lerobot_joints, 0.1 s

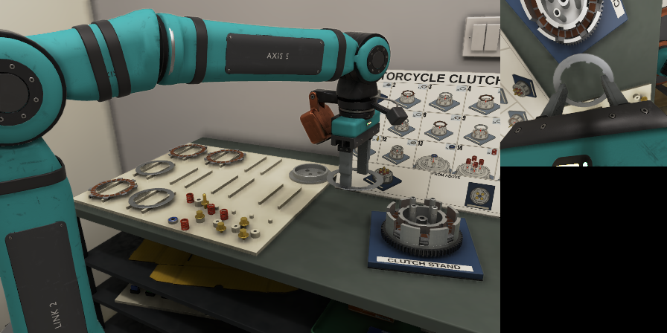R joints 39 -4 102 1 82 -111, 497 -345 976, 0 1 -100, -95 30 0, 63. Camera -292 -443 1312, 86 35 -37, 35 -94 -6
{"j1.pos": 38.6, "j2.pos": -3.9, "j3.pos": 102.3, "j4.pos": 0.5, "j5.pos": 81.5, "j6.pos": -111.0, "grip.pos": 58}

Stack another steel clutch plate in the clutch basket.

{"j1.pos": 45.5, "j2.pos": -0.7, "j3.pos": 98.7, "j4.pos": 0.1, "j5.pos": 81.7, "j6.pos": -117.4, "grip.pos": 61}
